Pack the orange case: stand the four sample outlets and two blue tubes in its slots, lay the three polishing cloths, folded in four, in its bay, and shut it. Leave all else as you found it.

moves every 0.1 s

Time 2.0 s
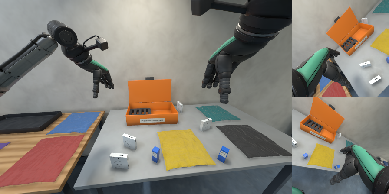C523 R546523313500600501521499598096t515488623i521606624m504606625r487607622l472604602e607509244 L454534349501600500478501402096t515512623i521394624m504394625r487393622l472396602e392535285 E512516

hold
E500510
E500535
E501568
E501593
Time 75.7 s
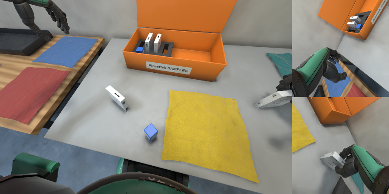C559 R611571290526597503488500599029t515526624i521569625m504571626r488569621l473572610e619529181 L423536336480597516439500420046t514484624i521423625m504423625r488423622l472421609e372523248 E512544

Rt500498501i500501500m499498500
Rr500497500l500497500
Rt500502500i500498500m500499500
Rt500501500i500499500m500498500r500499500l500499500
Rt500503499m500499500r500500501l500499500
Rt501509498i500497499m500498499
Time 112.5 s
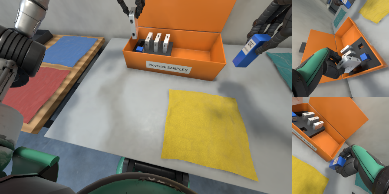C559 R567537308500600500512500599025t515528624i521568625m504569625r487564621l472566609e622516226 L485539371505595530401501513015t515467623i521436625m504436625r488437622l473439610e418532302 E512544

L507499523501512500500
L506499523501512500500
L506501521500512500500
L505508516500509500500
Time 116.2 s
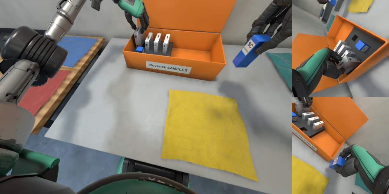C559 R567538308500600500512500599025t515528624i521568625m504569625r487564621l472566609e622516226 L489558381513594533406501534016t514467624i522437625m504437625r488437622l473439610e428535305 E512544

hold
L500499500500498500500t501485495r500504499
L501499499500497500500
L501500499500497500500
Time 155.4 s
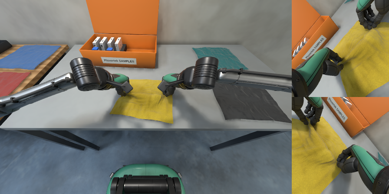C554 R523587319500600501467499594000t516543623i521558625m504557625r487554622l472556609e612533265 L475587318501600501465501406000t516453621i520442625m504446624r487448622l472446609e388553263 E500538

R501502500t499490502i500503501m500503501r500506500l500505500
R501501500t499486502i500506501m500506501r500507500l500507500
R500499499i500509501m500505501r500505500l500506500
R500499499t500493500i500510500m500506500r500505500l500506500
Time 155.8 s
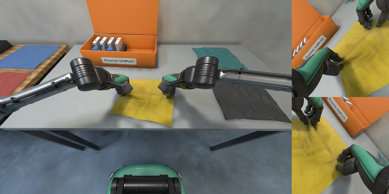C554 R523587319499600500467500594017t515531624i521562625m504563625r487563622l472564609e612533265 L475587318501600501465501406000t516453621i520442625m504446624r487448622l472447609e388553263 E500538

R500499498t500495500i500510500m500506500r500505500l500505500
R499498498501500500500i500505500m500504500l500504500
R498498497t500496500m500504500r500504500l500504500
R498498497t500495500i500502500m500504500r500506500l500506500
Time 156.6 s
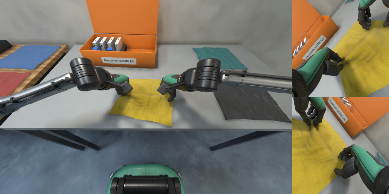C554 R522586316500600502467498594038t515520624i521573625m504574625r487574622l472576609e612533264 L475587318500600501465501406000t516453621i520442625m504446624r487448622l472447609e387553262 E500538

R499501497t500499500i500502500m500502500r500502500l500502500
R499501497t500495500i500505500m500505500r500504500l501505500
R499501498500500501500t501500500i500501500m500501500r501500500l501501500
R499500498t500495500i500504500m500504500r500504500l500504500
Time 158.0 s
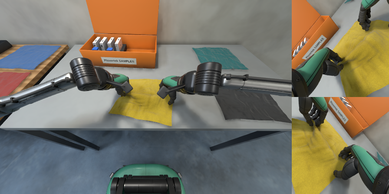C554 R521586315499600503467497594052t515513624i521580625m504580625r487581622l472583609e612534264 L475587318500600501465501406000t516453621i520442625m504446624r487448622l472447609e388553262 E500538

hold
hold
hold
R500501500
R498502499
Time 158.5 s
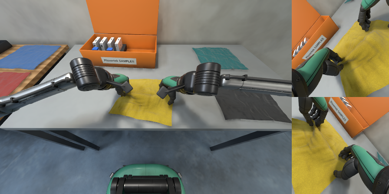C554 R521587315499600503467497594052t515513624i521580625m504580625r487581622l472583609e612534264 L475587318500600501465501406000t516453621i520442625m504446624r487448622l472447609e388553262 E500538

R497504498
R498504498
R499505499t501500500
hold
R500504500t502500501
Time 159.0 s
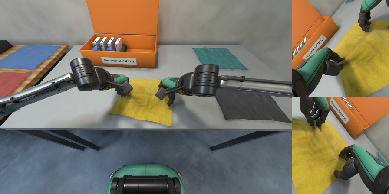C553 R521587315499600503467497594052t513514624i521580625m504580625r487581622l472583609e612534265 L475587319500600501465501406000t516453621i520442625m504446624r487448622l472447609e388553263 E500538

R500503500t503499501
R500503500501500500500
Rt503499500
Rt504499500
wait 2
R499503499
hold
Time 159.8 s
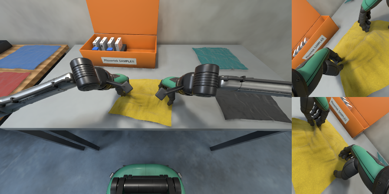C554 R521587314499600503466497594052t515513624i521580625m504580625r487581622l472583609e612534265 L475587319500600501465501406000t516453621i520442625m504446624r487448622l472447609e388553263 E500538

hold
hold
R500503500499500500500
R500503500498500500500
Rt503499501
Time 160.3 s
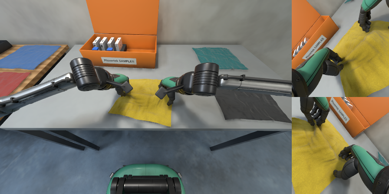C554 R521587314499600502466498594052t516513624i521580625m504581625r487581622l472583609e612534265 L475587318500600501465501406000t516453621i520442625m504446624r487448622l472447609e388553263 E500538

R499502500
hold
R499503500500500500500t501499500
hold
hold
R500503500
Rt500499500
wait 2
Rt499502500i500498500m500498500r500498500l500498500
Rt500512499i500494500m500497500r500494500l500494500
R500504500t501523496i499488498m500494499
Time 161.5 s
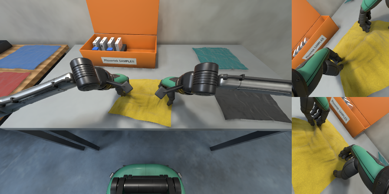C554 R521587314499600502466498594049t516515624i521578626m504579625r487578622l472580609e612534265 L475587319500600501465501406000t516453621i520442625m504446624r487448622l472447609e388553263 E500538

Rt502530493i499485497m500492498r500495500l500495500
Rt501517496i500489498m500492499r500494500l500494500
Rt500503500i500495500r500493500l500493500
R500502500t499493503i500499501m500497501r500493500l500493500
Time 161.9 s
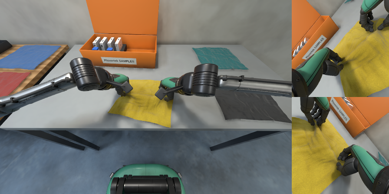C554 R521587314499600502466498594013t517540620i521565623m504570624r487570622l472572609e612535265 L475587318500600501465501406000t516453621i520442625m504446624r487448622l472447609e388553263 E500538

R500503500t499492503m500498501r500494500l500494500
R500504500t499493502i500501501r500496500
Rr500497500l501497500
Rt499495502i500502501
Rt499494502i500504501m500501501r500502500l500502500
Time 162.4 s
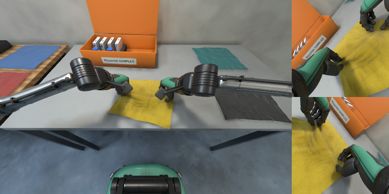C553 R520587315499600502466497594019t516532622i521564624m504568624r487564622l473566609e612535265 L475587319500600501465501406000t516453621i520442625m504446624r487448622l472447609e388553263 E500538

Rt499490502i500508501m500504501r500508500l500508500
Rt499487502i500510501m500506501r500511500l500511500
Rt499487502i501509501m500506501
R501504500t500487501i501507500m500505500
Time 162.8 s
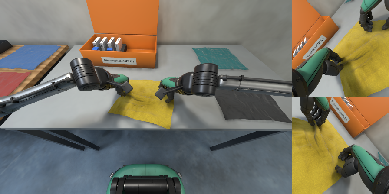C553 R520587314499600502466498594028t515528623i521571625m504571625r487574622l473576609e612535265 L475587319500600501465501406000t516453621i520442625m504446624r487448622l472447609e388553263 E500538

Rt500485501i501506501m500505501
Rt499485501i500505501m500504501
Ri500503501m500501501r500498500l500498500
R500504500t500502500i500499500r500494500l500495500
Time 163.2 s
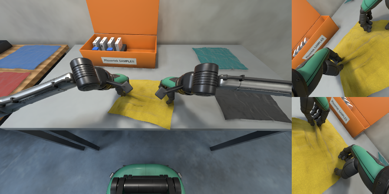C553 R521587314499600502466498594038t515521624i521573625m504574625r487575622l473577609e612534265 L475587319500600501465501406000t516453621i520442625m504446624r487448622l472447609e388553263 E500538

Rt501514498i500495499m500497499l500495500
R500503500t502524495i500490498m500495499
Rt502529491i499486497m500492498l500498500
R500503500t502522492i499487497m500492499r500498500l500497500
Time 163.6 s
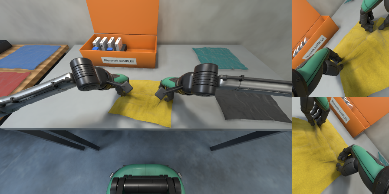C554 R520587314499600502466498594016t516537621i521566624m504570624r487569622l472572609e612535265 L475587318501600501465501406000t516453621i520442625m504446624r487448622l472447609e388553263 E500538

R500503500t500507498i500494498r500495500l500495500
Rt499496503i500498501r500495500l500495500
R501503500t499493504i500500501m500499501r500495500l500495500
R501504500t499491504i500501501
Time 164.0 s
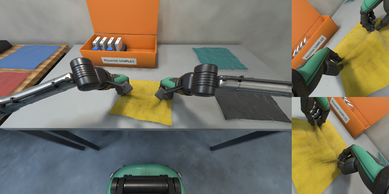C554 R520588314499600502466498594003t516544620i521560624m504564624r487564622l472566609e612535265 L475587318500600501465501406000t516453621i520442625m504446624r487448622l472447609e388553263 E500538

Rt499493503r500497500l500497500
Rt499493502i500504501m500501501r500501500l500501500
Rt499489502i500506501m500503501r500505500l500505500
Rt499486503i500508502m500504502r500507500l500507500
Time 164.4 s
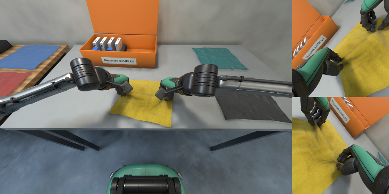C553 R520588314499600502466497594009t515539622i521561624m504564624r487563622l472564609e612535265 L475587319501600501465501406000t516453621i520442625m504446624r487448622l472447609e388553263 E500538

Rt500487503i500507502m500504502
R501504500t500487502i501506501m499504501
Rt500488502i501506501
R500504500t500488502m499503501
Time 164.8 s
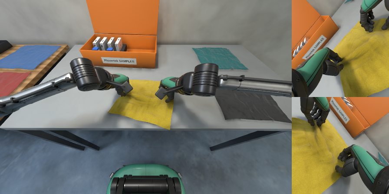C553 R521587314499600502466498594025t515529624i521568625m504569625r487569622l472570609e612535265 L475587319501600501465501406000t516453621i520442625m504446624r487448622l472447609e388553263 E500538

Rt500495501i500502500r500498500l500498500
Rt501508498i500495499m500497499r500495500l500495500
R501504500t502520494i499489497m501494498
Rt503530489i499484496m501492497
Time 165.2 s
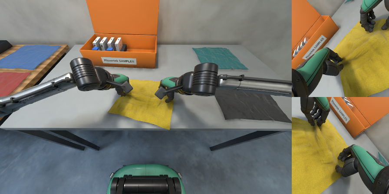C554 R520587314499600502466498594016t516534622i521565624m504566624r487565622l472566609e612535265 L475587319500600501465501406000t516453621i520442625m504446624r487448622l472447609e388553263 E500538

Rt503526489i499486496m501493498
Ri500490497m500494499r500498500l500498500
R500502500t501511495i500491497r500497500l500497500
R500503500t500507498i500492498r500496500l500497500
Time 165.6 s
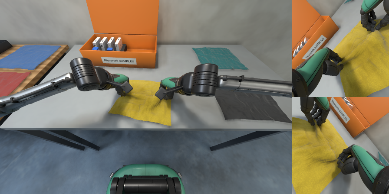C554 R521588314499600502466498594000t517547618i521560623m504562623r487563622l472564609e612535265 L475587318500600501465501406000t516453621i520442625m504446624r487448622l472447609e388553263 E500538

R500504500t500501500i500495499m500498500l500497500
Rt499497502i500497500m500499501r500498500
Rt499496502i500498500r500498500
Rt499494503i500500501m500500501r501500500
Rt499489504i500502502r500502500l500502500
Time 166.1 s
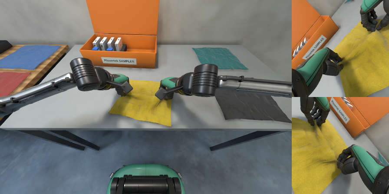C553 R520588315499600503466497594001t516544621i521558624m504560624r487559622l472561609e612535265 L475587319501600501465501406000t516453621i520442625m504446624r487448622l472447609e388553263 E500538

Rt499496502i500503501m500501501r500499500l500499500
Rt501508497i500498499m500498499
R501504500t502515495i500494498m500496499l501497500
Rt502516494i499493498m500496499
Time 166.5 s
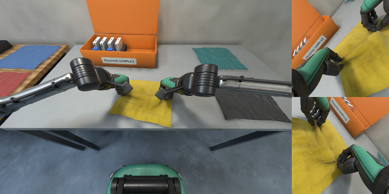C554 R520588314499600502466497594000t516544621i521558624m504559624r488558622l472560609e612535265 L475587319501600501465501406000t516453621i520442625m504446624r487448622l472447609e388553263 E500538

Rt503522489i499488496m500494498r500499500
Rt503524487i499486495m500494498l500499500
Rt503525487r500498500
Ri499485494l500499500
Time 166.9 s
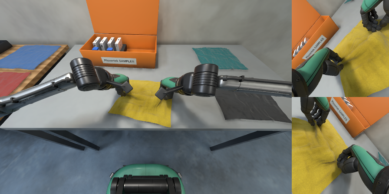C553 R520587314499600502466498594000t516545622i521558624m504556623r488557622l473558609e612535265 L475587319501600501465501406000t516453621i520442625m504446624r487448622l472447609e388553263 E500538

Rt503525486m500495498r500498500l500498500
Ri499484494
hold
Rt505524487
Rr500499500
Ri499484494m501494498
Rl500499500
Rt505524487
Ri499483493r500499500
hold
Rt505525486m500494497
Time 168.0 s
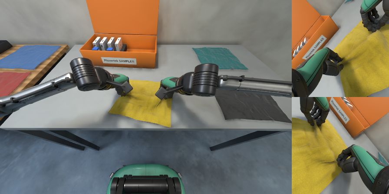C554 R521587315499600502466497594000t515548621i523556624m504555624r488553622l473555609e612535265 L475587319500600501465501406000t516453621i520442625m504446624r487448622l472447609e388553263 E500538

Rm500493497l500499500
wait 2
L499502500
R500501500 L499501500
R500498500 L499497501
R500494501499500499500 L499493501
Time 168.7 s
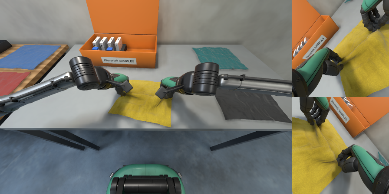C554 R521587314499600502466498594000t515549621i524556624m504555624r488553622l472555609e612534264 L474586318500600500465500406000t516453621i520442625m504446624r487448622l472447609e388553262 E500538

R500490501499500499500 L500490500m500508497
R500488501 L500489500
R501489501499500500500 L500488500i500518493
R501489502 L500488501499500500500t504475486r500501500
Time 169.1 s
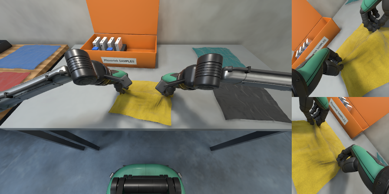C554 R521582315500600500466500594000t514549621i524556624m504555624r488553622l472555609e611533265 L474582318500600500465500406000t516453621i521442625m503447624r487448622l472447609e388552264 E500538

R501489502t505523487 L500489500
R500489502 L500490500i498518492l500501500
R500489501499500499500 L500489500t503475486m501507496
R501489501 L499489501
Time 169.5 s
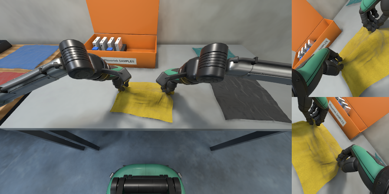C554 R521578315501600499466501594000t515549621i524557624m504555624r488553622l472555609e611531265 L474578318500600500465500406000t516453621i522442625m503447624r487449622l472447609e388551265 E500538

R501491501r500499500 L499490501
R500493501 L500493500
R500496500 L500496500
hold
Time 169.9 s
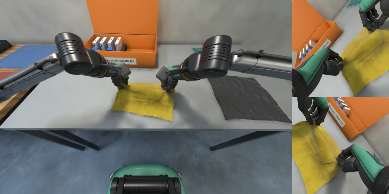C554 R521575316501600499466501594000t515549621i524557625m504555624r488552622l472555609e611530266 L474575319500600499465499406000t516453621i522442625m503447624r487449622l472447609e389550266 E500538

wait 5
L499500500
hold
hold
hold
R501498500 L500498500
R501495500 L500495500
R501491500 L500491500
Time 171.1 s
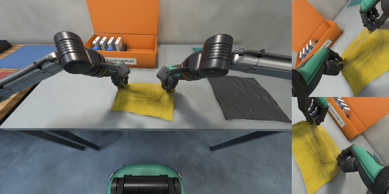C554 R521575316501600499466501594000t515549621i524557625m504556624r488552622l472555609e611530265 L474575319500600499465499406000t516453621i522442625m503447624r487449622l472447609e389549266 E500538

R500488501 L500488500
R500484502 L500484500
R500482502e499490501 L501482500
R500481501 L501481500
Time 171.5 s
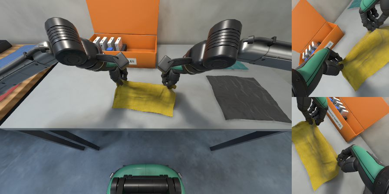C554 R521569316501600499466501594000t515549621i524557625m504556624r488552622l472555609e611527266 L474569319500600499465499406000t516453621i522442625m503447624r487449622l472447609e390548267 E500538

R500481501 L501481499
R500480502 L500480499
R500481502 L500481499e502490505
R500481502 L500481500
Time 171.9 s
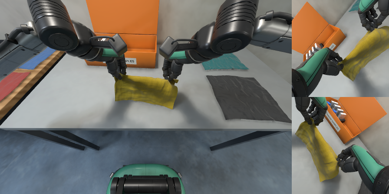C554 R521561317501600499466501594000t515549621i524557625m504555624r488552622l472555609e610524266 L474561318500600499465499406000t516453621i522442625m503447624r487449622l472447609e391545270 E500538

R499481501500500501500 L501482500
R499483501 L501483500
R500486501 L501485500
R500489501 L500489500
